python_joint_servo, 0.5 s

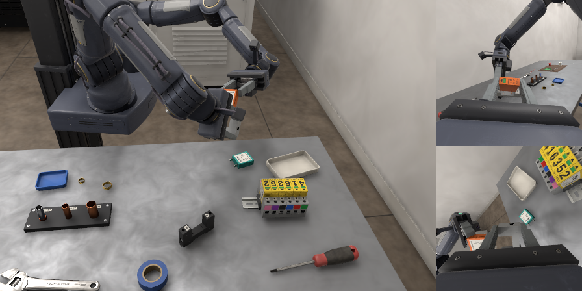R joints 45 19 4 91 35 64 -42, 468 -410 1016, 48 56 -68, -14 -72 -68, 49. L joints -17 83 35 49 47 67 54, 460 -314 1059, -46 -88 8, -87 42 -26, 44. Torso joints 512. Camera 444 -1119 1525, -1 77 -63, 100 5 4
right.servo_j([0.793, 0.337, 0.063, 1.581, 0.615, 1.115, -0.735])
right.gripper.move(0.049)
left.servo_j([-0.293, 1.456, 0.607, 0.850, 0.816, 1.169, 0.939])
left.gripper.move(0.044)
torso.move(0.512)

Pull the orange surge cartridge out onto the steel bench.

right.servo_j([0.781, 0.311, 0.043, 1.597, 0.616, 1.085, -0.644])
right.gripper.move(0.039)
left.servo_j([-0.299, 1.443, 0.597, 0.818, 0.770, 1.228, 0.889])
left.gripper.move(0.034)
